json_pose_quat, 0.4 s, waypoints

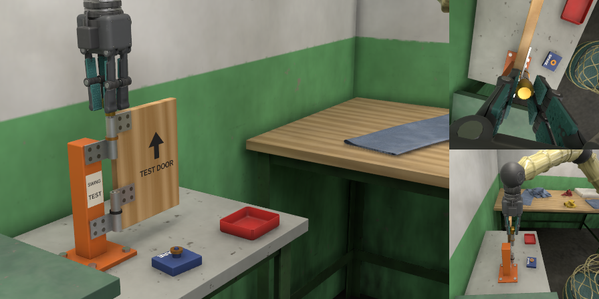R 815 126 297, 0 0 -100, -100 -7 0, 24. Camera -119 894 555, 63 -72 -28, -76 -65 -1
{"arm": {"position": [0.815, 0.126, 0.297], "rotation": [0.003, 0.733, -0.680, 0.000], "gripper": 0.024}}

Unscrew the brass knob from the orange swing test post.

{"arm": {"position": [0.816, 0.126, 0.297], "rotation": [0.002, 0.955, -0.298, -0.001], "gripper": 0.000}}
